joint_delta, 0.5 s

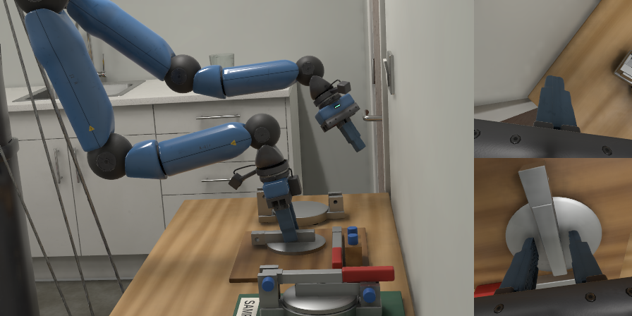R joints 7 10 92 -1 -90 6, 541 -278 41, 20 -5 -98, 22 98 0, 40. L joints -13 43 51 16 -64 111, 761 7 146, 45 -36 -82, -89 -28 -36, 0. Torso joints 765. Base. Camera 324 -1852 584, 7 97 -23, 99 -9 -7

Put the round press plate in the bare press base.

R500499492500510499460 B500500500
